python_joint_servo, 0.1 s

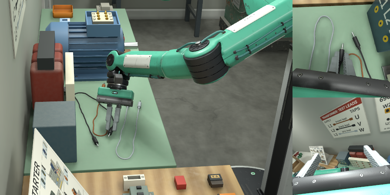R joints 47 38 -11 144 -129 84 49, 507 -177 544, 83 51 -22, 44 -85 -31, 110. L joints 66 15 -99 73 -135 95 135, 651 145 29, 22 55 -81, 93 -37 0, 11. Torso joints 732. Camera 876 1427 871, -22 -84 -49, -97 22 5
right.servo_j([0.814, 0.660, -0.188, 2.509, -2.248, 1.466, 0.848])
right.gripper.move(0.110)
left.servo_j([1.159, 0.254, -1.725, 1.268, -2.358, 1.658, 2.360])
left.gripper.move(0.011)
torso.move(0.732)

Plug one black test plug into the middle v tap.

right.servo_j([0.813, 0.661, -0.187, 2.509, -2.247, 1.466, 0.848])
left.servo_j([1.211, 0.272, -1.747, 1.378, -2.379, 1.643, 2.264])
left.gripper.move(0.000)
